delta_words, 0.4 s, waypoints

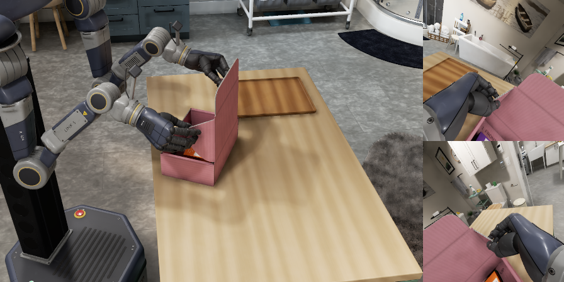R -36 745 1007, 85 42 32, 35 1 -94, 0, tips 16 38 124, 20 52 125, 4 51 125, -12 50 121, -28 49 109. L 45 745 1246, 48 43 -76, -85 0 -53, 0, tips 16 -37 124, 21 -52 125, 3 -50 125, -13 -56 121, -28 -49 110. Base. Camera 1783, 1 61 79, 100 -1 0

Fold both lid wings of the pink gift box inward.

R left 2 down 6 away 28 cw 10t500516494i499489496m500496498r499499499l500500500 L left 19 down 7 near 20 ccw 11t501485494i499507497m501506497r500500500l500500500 B500501500
